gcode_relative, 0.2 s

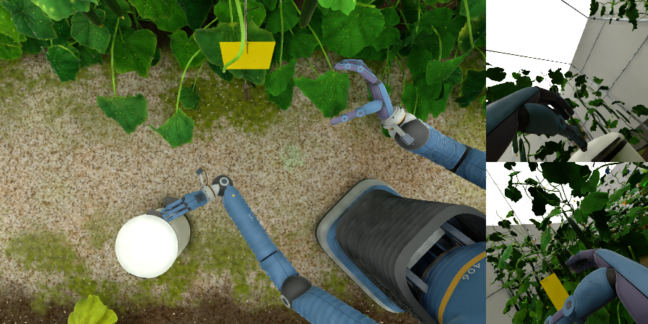R 675 -83 854, 73 69 0, 66 -70 29, 116, tips 15 -27 139, 23 111 142, 6 111 142, -11 111 137. L 804 538 411, 26 94 -21, -7 -20 -98, 48, tips 15 -10 144, 23 -73 142, 6 -73 142, -10 -74 137. Camera 700 228 1722, 3 -2 -100, -71 -71 0

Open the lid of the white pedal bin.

T1 G91 G1 X0.6 Y0.1 Z-6.0
T2 G91 G1 X2.0 Y0.4 Z-5.1 A-0.1 B-0.6 C0.0 S48.0
